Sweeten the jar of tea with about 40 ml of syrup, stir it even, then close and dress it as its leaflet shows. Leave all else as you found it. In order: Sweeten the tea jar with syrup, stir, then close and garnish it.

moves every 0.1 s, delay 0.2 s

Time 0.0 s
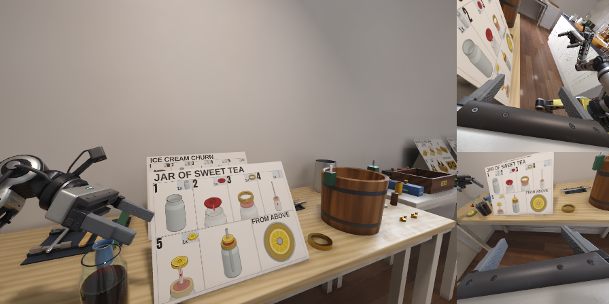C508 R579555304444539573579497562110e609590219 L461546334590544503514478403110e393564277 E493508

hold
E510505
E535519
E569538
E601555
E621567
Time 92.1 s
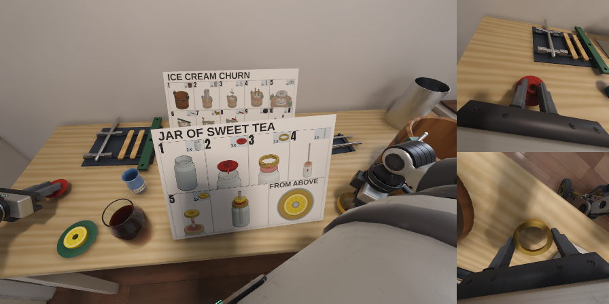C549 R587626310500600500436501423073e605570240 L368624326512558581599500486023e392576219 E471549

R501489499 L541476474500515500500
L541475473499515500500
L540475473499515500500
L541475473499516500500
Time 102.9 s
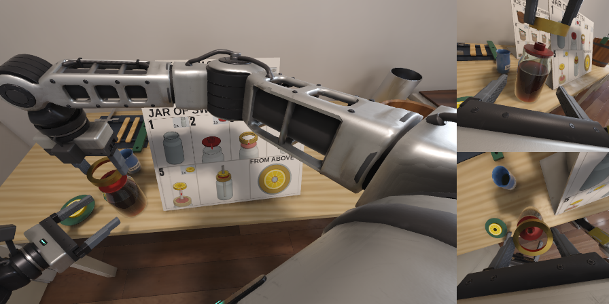C549 R428591314500600500600500500073e501541320 L421614303552521583585500447100e403585188 E471549

R499503500499500500500
hold
hold
hold
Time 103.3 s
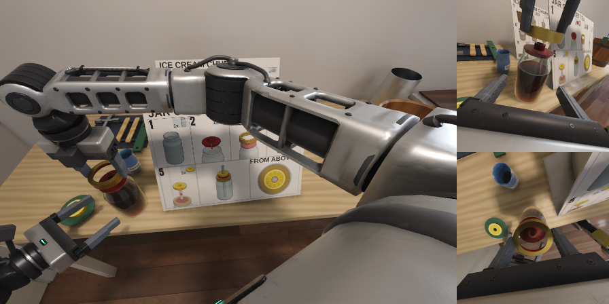C549 R428593314499600500600501501073e500543319 L420614303552521583584500447100e403585188 E471549

L504504507
L508509514
L512512521
L514514524
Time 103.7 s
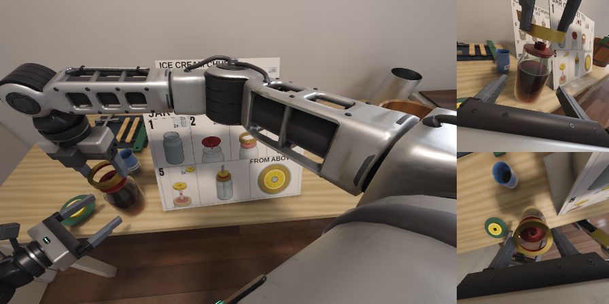C549 R428593314499600500600501501073e500543319 L421614304552521583584500447100e403586189 E471549

L514513524
L513511522
L510508517
L507505511
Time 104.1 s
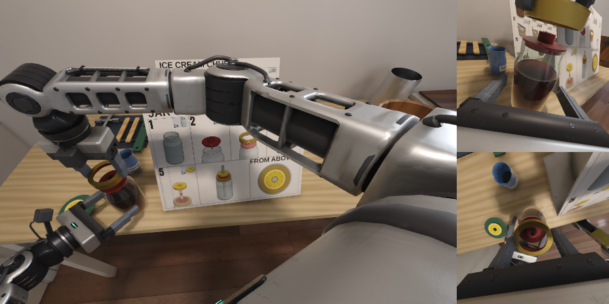C549 R428593314499600500600501501073e500543319 L427620315553520583584500446100e407591198 E471549

L503502506
hold
hold
L500500500500500500461
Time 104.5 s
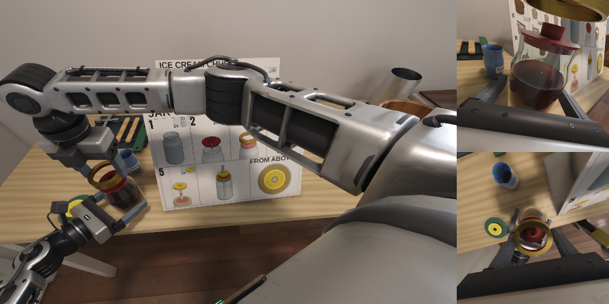C549 R428593314499600500600501501073e500543319 L430622319552521583585500447100e409593204 E471549

hold
hold
hold
hold
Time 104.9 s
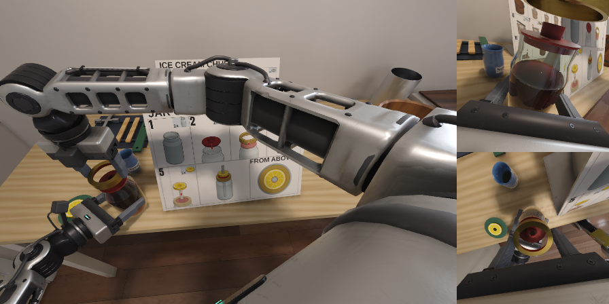C549 R428593314499600500600501501073e500543319 L430622319552521583584500446080e409593204 E471549

hold
hold
hold
hold
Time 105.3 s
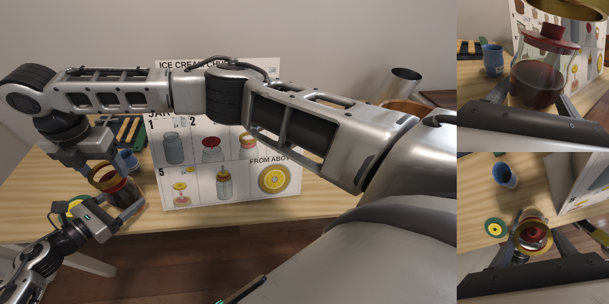C549 R428593314499600500600501501073e500543319 L430622319552521583584500446080e409593204 E471549

L499500501
hold
hold
R500504500
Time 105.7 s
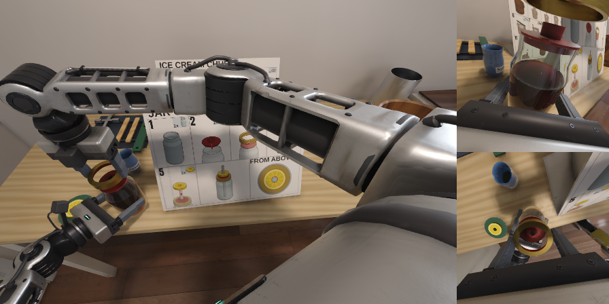C549 R428593314499600500600501501073e500543319 L430622319552521583584500446080e409593204 E471549

R500509501
R499512501
R499513501
R499512501
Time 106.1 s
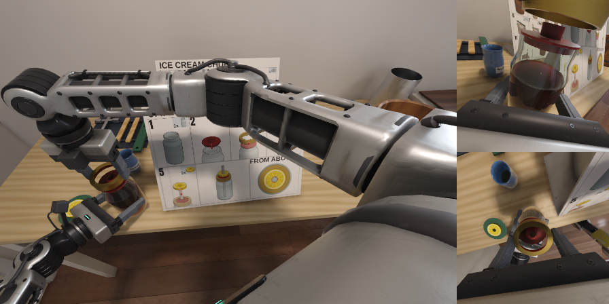C549 R428596314499600500600501500073e500544319 L430622319552521583584500446080e409593204 E471549

R500510501
R500507500
R500508500500503499500
R500508500500521499500
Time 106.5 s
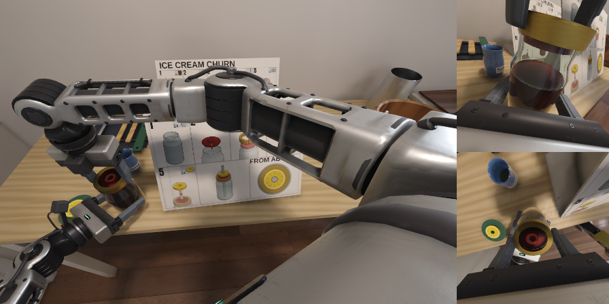C549 R427600314498600500600502501073e500546318 L430622319552520583584500446080e409593204 E471549

R501507501500541498500
R502506501499552498500
R501502500500553500500e500503499
R501502500500553500500
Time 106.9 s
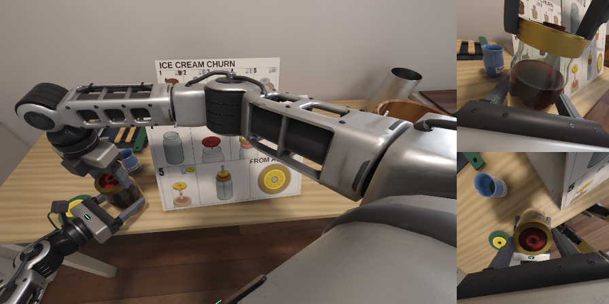C549 R427601314499600500593501463073e500547317 L430622319553520583584500446080e409593204 E471549

R500501500500553500500
R500501500500553500500
R501501500501553500500 L499500500
R501501500501553500500e500504499
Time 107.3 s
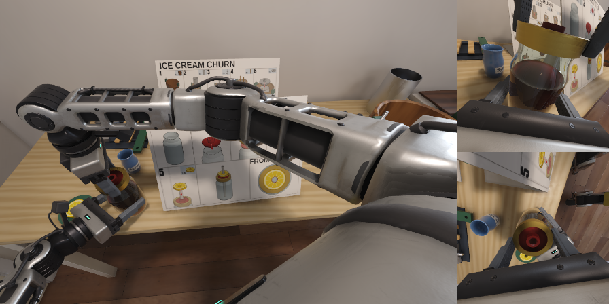C549 R427602314500600500540500408073e500550317 L430622319553520582584500446080e409593204 E471549

R501501501501553500500
R501501501500553500500
R501501501501553500500
R501501501501553499500
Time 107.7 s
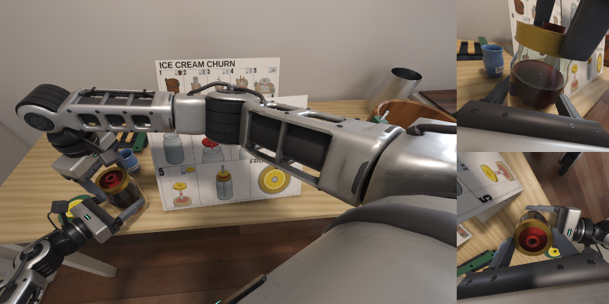C549 R427602314500600500464500407073e500552316 L430622319553520582584500446080e409593204 E471549

R501501501500554499500
R501501501500554499500e499504497
R501501501500553499500
R501501501500553499500
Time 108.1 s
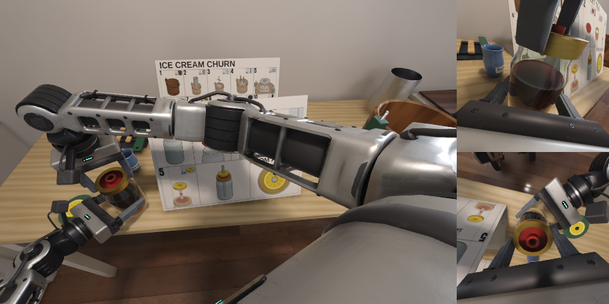C549 R427602314500600500414500450073e499555314 L430622319553520582584500446080e409593204 E471549

R502501501500553499500
R502500501500553499500
R502500501500553499500
R502500500500553499500e499506495
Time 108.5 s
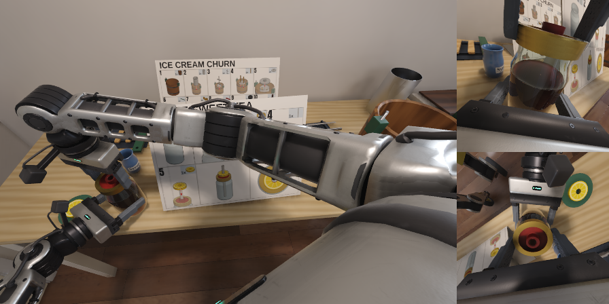C549 R427602314500600500406500534073e499558312 L430622319553521583584500446080e409593204 E471549

R502500500500550499500
R502500500500532499500
hold
hold
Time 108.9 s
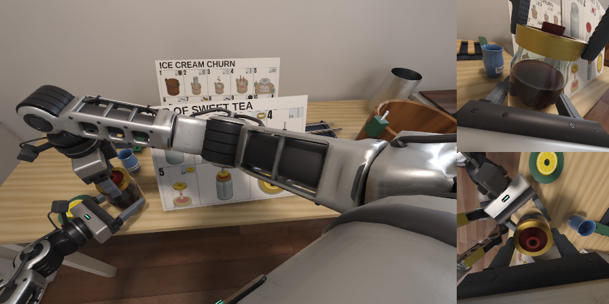C549 R427602314499600500452500588073e498561310 L430622319553521582584500446080e409593204 E471549

hold
hold
hold
R500500500500500500500
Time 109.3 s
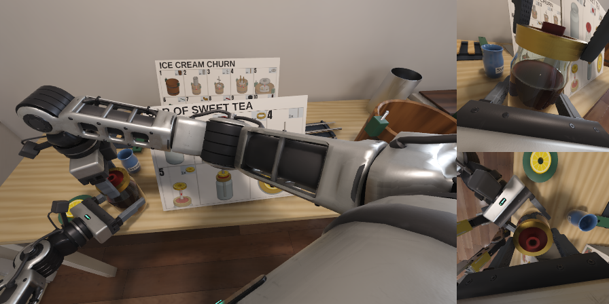C549 R427602314499600500456499590073e498561309 L430622319553521583584501446080e409593204 E471549

hold
hold
hold
hold
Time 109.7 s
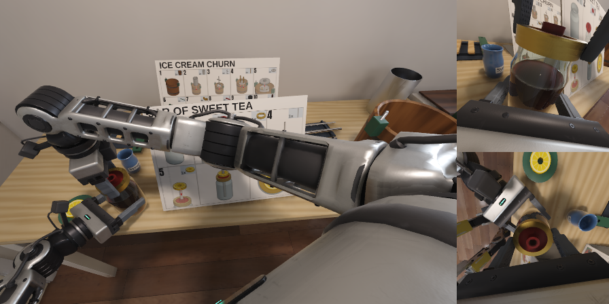C549 R427602314499600500456499590073e498561309 L430622319553521583584500446080e409593204 E471549

R500500500500500500500
hold
hold
hold
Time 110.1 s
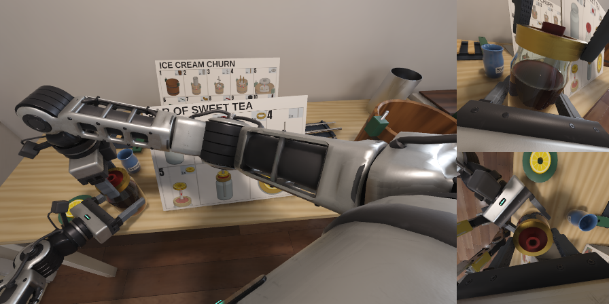C549 R427602314500600500456500590073e498561309 L430622319553520583584500446080e409593204 E471549

R500500500500500500512
hold
hold
hold
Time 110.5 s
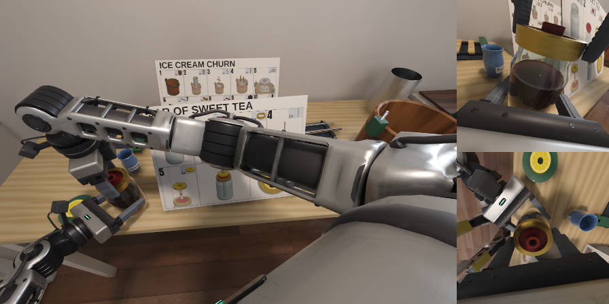C549 R427602314500600500456500590085e498561309 L430622319553520583584500446080e409593204 E471549

R500500500500491500500
R501500501500470499500
R501499501500453499500
R501499500499447500500
